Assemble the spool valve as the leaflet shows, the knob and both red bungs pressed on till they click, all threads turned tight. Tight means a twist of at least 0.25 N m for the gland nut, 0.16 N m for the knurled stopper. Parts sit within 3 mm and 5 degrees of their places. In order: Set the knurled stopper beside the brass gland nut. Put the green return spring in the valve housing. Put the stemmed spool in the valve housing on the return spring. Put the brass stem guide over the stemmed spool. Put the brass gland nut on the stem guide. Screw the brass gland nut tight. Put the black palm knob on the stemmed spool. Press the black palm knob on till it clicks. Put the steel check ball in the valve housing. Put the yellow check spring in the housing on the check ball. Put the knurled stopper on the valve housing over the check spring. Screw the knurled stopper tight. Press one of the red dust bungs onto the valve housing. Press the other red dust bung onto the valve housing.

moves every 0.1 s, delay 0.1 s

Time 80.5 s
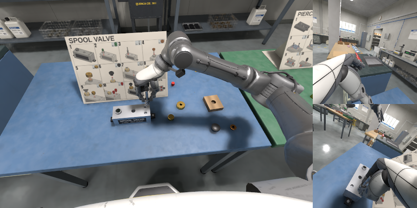C554 R485614339499599485401497487007t516532634i517562636m507549568r488546560e591587329 L364562309486566574598518503104t509510633i525388635m506387635r489387631e349556204 E494554

R452495489500491501500t502517495
R453498490500490501500t502517495
R457503491501491501500t502517495
R471507493501494501500t502517495
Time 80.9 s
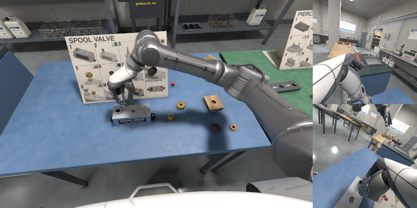C554 R464614335501599484404497472007t516532634i517562636m507549568r488546560e570586335 L364562309486566574598518503104t509510633i525388635m506387635r489387631e349556205 E494554

R486509496500496501500
R497507499
R501502499
hold
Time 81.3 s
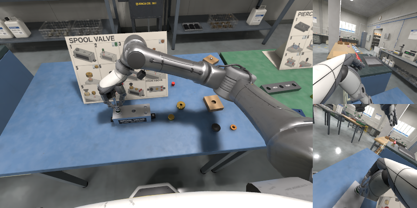C554 R460617334501599484405496469007t516532634i517562636m507549568r488546560e566588335 L364562309486566574598518503104t509510633i525388635m506387635r489387631e349556205 E494554

hold
hold
hold
hold
R502499500
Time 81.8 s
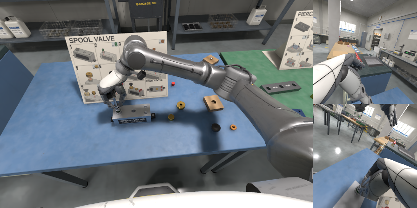C554 R460617334501599484405496469007t516532634i517562636m507549568r488546560e566588335 L364562309486566574598517503104t509510633i525388635m506387635r489387631e349556205 E494554

hold
hold
hold
R501500498501500500500
R500502497502500499500
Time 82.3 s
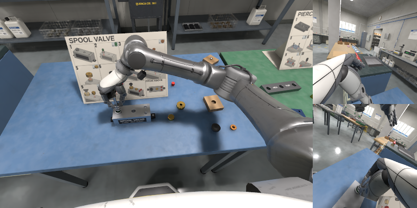C554 R460617335501599485405496469007t516532634i517562636m507549568r488546560e566588335 L364562309486566574598518503104t509510633i525388635m506387635r489387631e349556205 E494554

R500503498
R500502499
R501502499
R502502499
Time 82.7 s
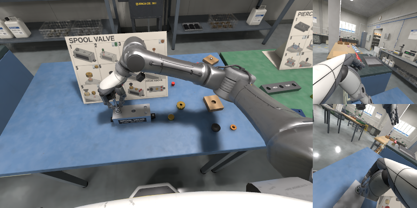C554 R459618334502599486405497469007t516532634i517562636m507549568r488546560e565588335 L364562309486566574598518503104t509510633i525388635m506387635r489387631e349556205 E494554

hold
hold
R501501500
hold
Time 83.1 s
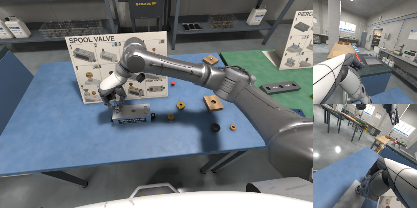C554 R459619334502599486405497469007t516532634i517563636m507549568r488546560e565588335 L364562310486566574598518503104t509510633i525388635m506387635r489387631e349556205 E494554

hold
R501503500499500500500
R501505500
R501507500
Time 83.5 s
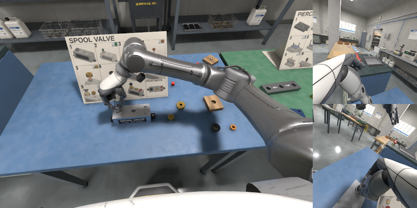C554 R459619335502599485405497469007t516532634i517562635m507549568r488546560e565588335 L364562310486566574598518503104t509510633i525388635m506387635r489387631e349556205 E494554

R501508500
R501508501t502517495i502485495
R501507500
R501509500
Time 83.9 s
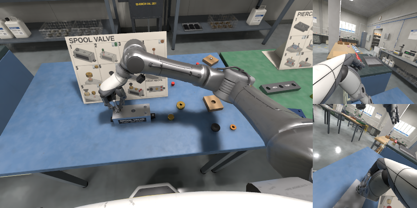C554 R459620335502599485405497469006t516533634i517562635m507549568r488546560e565589335 L364562310486566574598518503104t509510633i525388635m506387635r489387631e348556205 E494554

R501510501t502516495i503484494
Rt502516495
Rt501516496
Rt501516495
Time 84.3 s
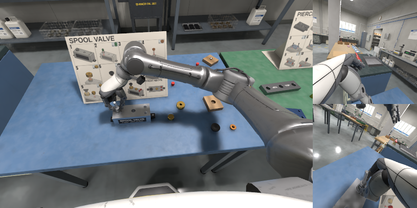C554 R459622335502599485405497469007t516532634i518562635m507549568r488546560e565590334 L364562310486566574598517503104t509510633i525388635m506387635r489387631e349556205 E494554

Rt502517495
Rt502517495
R501500500t502517495
R501498501t502516495
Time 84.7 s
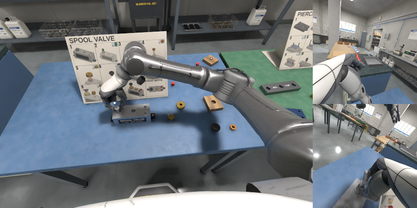C554 R459622335502599485405497469007t516532634i518562635m507549568r488546560e565590334 L364562310486566574598518503104t509510633i525388635m506387635r489387631e348556205 E494554

R501496500t502517495
R501495500t502517495i502484494
R501495499500500500500t502517495
hold
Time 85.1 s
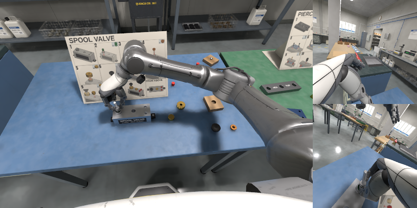C554 R459621335502599485405497469007t516532634i517562635m507549568r488546560e565589334 L364562309486566574598518503104t509510633i525388635m506387635r489387631e349556205 E494554

hold
R501498499
hold
hold
R501499499493500498500
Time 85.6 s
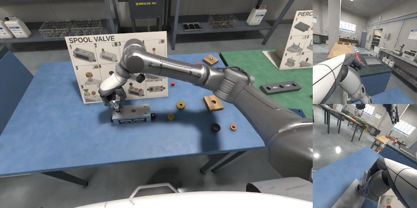C554 R459620335502599485405497469007t516532634i517562635m507549568r488546560e565589334 L364562309486566574598518503104t509510633i525388635m506387635r489387631e349556205 E494554

R501500500487500496500
R501500501486500495500
R501498500487500496500
R502498499491500497500
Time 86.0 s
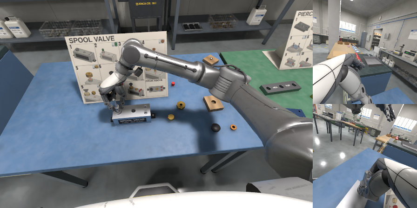C554 R460620334508594465405497470007t516532634i517562635m507549568r488546560e561588335 L364562309486566574598518503104t509510633i525388635m506387635r489387631e349556204 E494554

hold
R501499499
hold
hold
R501501498501500501500
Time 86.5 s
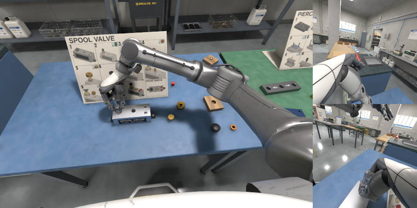C554 R460620334510592463405497470007t516532634i517562635m507549568r488546560e560588335 L364562309486566574598518503104t509510633i525388635m506387635r489387631e349556205 E494554

R501502498
R502503498501500501500
R501504498
R501504499
